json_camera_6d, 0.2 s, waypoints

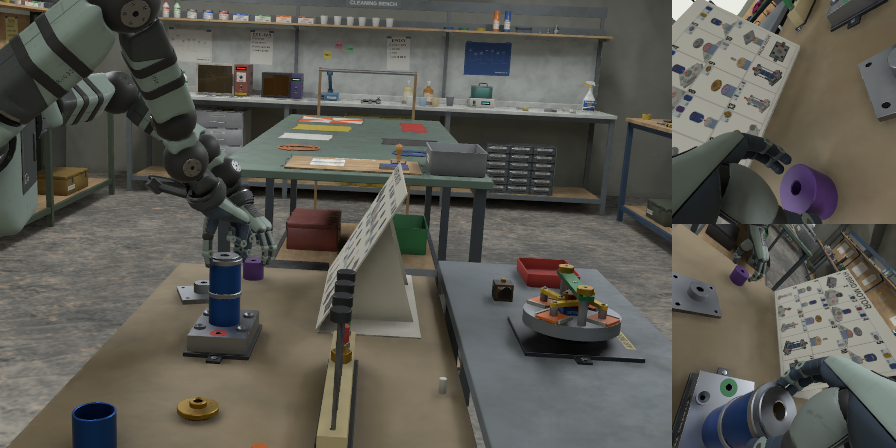R -189 57 1363, -5 98 20, 65 -12 75, 54, tips 13 6 104, 20 72 105, 5 73 105, -8 36 47. L -184 74 1779, -5 98 21, -83 -16 53, 54, tips 13 -6 104, 20 -73 105, 5 -72 105, -9 -34 55. Base. Camera 502, 4 -98 -21
{"right": {"position": [-0.189, 0.057, 1.363], "rotation": [-0.756, -0.170, 0.632, 0.653, -0.123, 0.747], "gripper": 0.054, "thumb": [0.013, 0.006, 0.104], "index": [0.020, 0.072, 0.105], "middle": [0.005, 0.073, 0.105], "ring": [-0.008, 0.036, 0.047]}, "left": {"position": [-0.184, 0.074, 1.779], "rotation": [-0.554, 0.146, -0.820, -0.831, -0.156, 0.534], "gripper": 0.054, "thumb": [0.013, -0.006, 0.104], "index": [0.020, -0.073, 0.105], "middle": [0.005, -0.072, 0.105], "ring": [-0.009, -0.034, 0.055]}, "base": [0.000, 0.000, 0.000]}

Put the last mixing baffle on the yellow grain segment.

{"right": {"position": [-0.189, 0.055, 1.363], "rotation": [-0.759, -0.170, 0.629, 0.650, -0.122, 0.750], "gripper": 0.054, "thumb": [0.013, 0.005, 0.104], "index": [0.020, 0.073, 0.105], "middle": [0.005, 0.074, 0.105], "ring": [-0.008, 0.036, 0.047]}, "left": {"position": [-0.185, 0.084, 1.782], "rotation": [-0.554, 0.147, -0.819, -0.831, -0.157, 0.534], "gripper": 0.045, "thumb": [0.013, -0.011, 0.104], "index": [0.020, -0.068, 0.105], "middle": [0.005, -0.067, 0.105], "ring": [-0.009, -0.034, 0.054]}, "base": [0.000, 0.000, 0.000]}
